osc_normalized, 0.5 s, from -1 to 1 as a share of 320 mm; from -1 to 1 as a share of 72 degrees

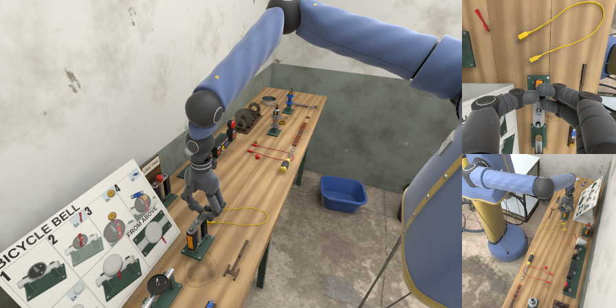R 696 95 113, 0 0 -100, -100 -1 0, 0, tips 0 -12 159, 15 5 158, -15 13 161. Base. Camera 333 610 736, 39 -75 -54, -88 -47 2

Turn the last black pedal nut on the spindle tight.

[0.010, 0.003, 0.000, 0.000, 0.002, 0.363, 0.97, 0.000, -0.029, 0.013, 0.000, 0.010, 0.000, 0.000, 0.032, 0.012, 0.000, 0.000, 0.000]
